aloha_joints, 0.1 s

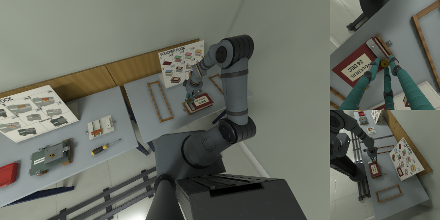R joints 70 -80 39 114 -8 31 -20, 451 -86 83, -1 0 -100, -39 92 0, 34. Torso joints 772. Base. Camera 4 161 807, 47 -6 -88, -13 -99 0
[1.215, -1.399, 0.680, 1.998, -0.145, 0.545, -0.354, 0.26, 0.772, 0.000, 0.000, 0.000]

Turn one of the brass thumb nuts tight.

[1.192, -1.376, 0.672, 2.020, -0.148, 0.527, -0.813, 0.26, 0.772, 0.000, 0.000, 0.000]
